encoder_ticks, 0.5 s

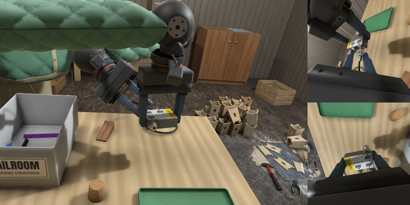R joints 95 24 -88 78 -89 95 82, 914 -44 108, 3 -2 -100, -45 -89 0, 75. L joints 88 24 -91 110 22 -95 -147, 848 -36 106, 90 15 -41, -27 -55 -79, 27. Torso joints 519. Camera 1194 -401 372, -58 68 -44, 72 69 10
3134,2317,1048,2940,1038,3124,2975,75,3051,2321,1012,3302,2296,968,378,27,519

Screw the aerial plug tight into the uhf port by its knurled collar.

3134,2317,1048,2940,1038,3124,2974,62,2877,2407,1296,3286,2631,1261,568,25,519
